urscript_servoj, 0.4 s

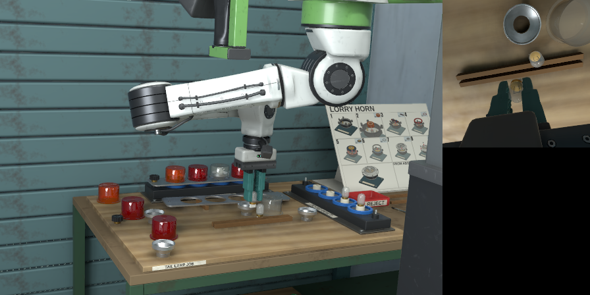R joints -72 79 104 134 -72 -88 -64, 596 25 86, 0 0 -100, 0 -100 0, 18. Torso joints 483. Base. Camera -745 737 511, 89 -41 -20, -41 -91 5
servoj([-1.2505, 1.3790, 1.8144, 2.3394, -1.2653, -1.5338, -1.1192])
rq_move(205)
set_torso([0.483])
set_base([0.000, 0.000, 0.0000])

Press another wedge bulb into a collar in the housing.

servoj([-1.0677, 1.4180, 1.7383, 2.3286, -1.3454, -1.5579, -1.0265])
rq_move(230)
set_base([0.000, 0.000, 0.0002])
